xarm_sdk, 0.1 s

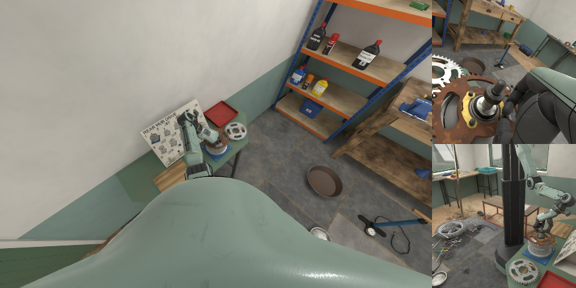R 636 -17 140, 9 -12 -99, -38 -92 7, 0, tips 22 42 128, 24 70 131, 8 53 82, -13 49 73. Base. Head -3 58. Camera 99 -4 973, 53 -3 -85, -5 -100 0
arm.set_servo_cartesian([636.5, -17.1, 140.5, 175.7, -7.6, -21.6])
arm.set_gripper_position(3)
arm.move_thumb(22.3, 41.8, 128.5)
arm.move_index(24.2, 69.8, 130.7)
arm.move_middle(8.1, 52.8, 81.9)
arm.move_ring(-13.4, 49.3, 73.1)
base.move(0.0, 0.0, 0.0)
head.move(-3.1, 58.1)

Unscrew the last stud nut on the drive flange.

arm.set_servo_cartesian([636.1, -18.9, 139.5, 175.3, -8.0, -5.0])
arm.set_gripper_position(0)
arm.move_thumb(22.5, 48.7, 125.4)
arm.move_index(25.7, 62.2, 127.1)
arm.move_middle(8.1, 53.3, 79.1)
arm.move_ring(-13.4, 50.1, 70.7)
